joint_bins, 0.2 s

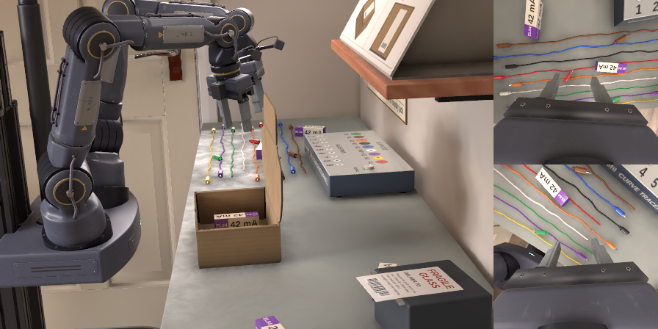R joints -19 19 14 87 -20 75 -4, 446 -64 109, 13 13 -98, 65 -76 -1, 60. L joints -45 24 -37 80 -5 73 -1, 505 154 110, 19 -4 -98, -19 -98 0, 60. Torso joints 289. Base. Camera 463 -1806 483, 0 97 -26, 100 -1 -5

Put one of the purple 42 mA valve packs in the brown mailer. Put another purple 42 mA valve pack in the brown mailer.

128 153 138 106 127 131 86 140 162 147 135 96 143 133 91 139 128 128 128 128
